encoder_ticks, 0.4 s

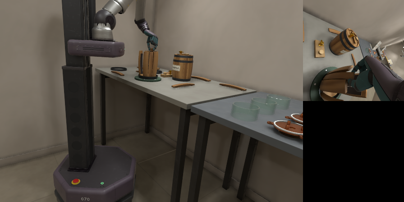R joints -39 42 43 98 115 -86 -65, 320 355 1019, -5 -30 -95, 97 -25 3, 8, tips 15 31 124, 15 63 125, 6 45 63, -10 43 56, -22 42 51. Torso joints 747. Base. Camera 331 -1135 1073, 1 96 -29, 100 1 6
1607,2527,2540,3159,3360,1071,1313,8,15,31,124,15,63,125,6,45,63,-10,43,56,-22,42,51,747,0,0,2048

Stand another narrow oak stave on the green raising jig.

1612,2524,2540,3175,3354,1087,1330,0,17,52,117,19,40,116,6,45,63,-10,43,56,-21,41,51,747,0,0,2048
